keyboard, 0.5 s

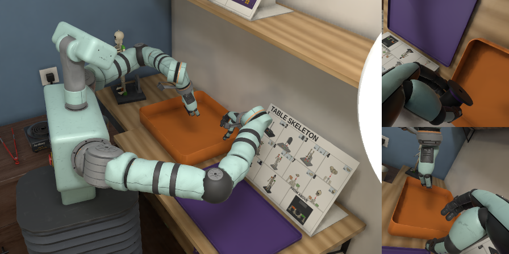R 130 792 1117, -36 91 21, -6 -25 97, 45, tips 13 11 105, 17 68 105, 4 68 106. L 15 814 1298, 10 69 71, -49 -59 64, 25, tips 13 -20 104, 18 -57 106, 4 -58 106. Base. Camera 1059, 1 57 82, 100 -2 0

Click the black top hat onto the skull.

R> d33 r5 s104 i16 q4 l4 L> a51 r50 w86 k21 e2 l2 x15
